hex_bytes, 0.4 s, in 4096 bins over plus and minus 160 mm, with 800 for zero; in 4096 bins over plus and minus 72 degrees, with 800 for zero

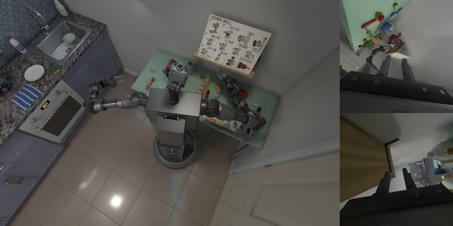R 361 1254 881, -55 -25 80, -24 96 13, 34. L -489 1321 892, 96 0 29, -19 -77 61, 30. Base. Camera 1489, -4 92 38, 100 5 0

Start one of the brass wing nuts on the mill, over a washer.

800800800800800800B0F8A97C196A8E18DB77DB90800800800
